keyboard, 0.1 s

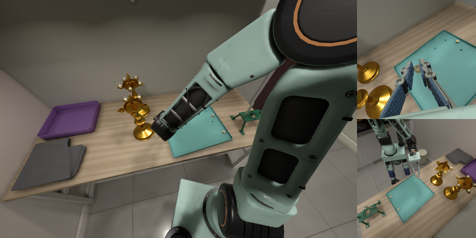R -6 485 428, 13 63 77, 99 0 -17, 17. Base. Camera 1503, 0 78 62, 100 0 0

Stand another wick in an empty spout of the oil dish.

> a20 r12 s6 q2 x2
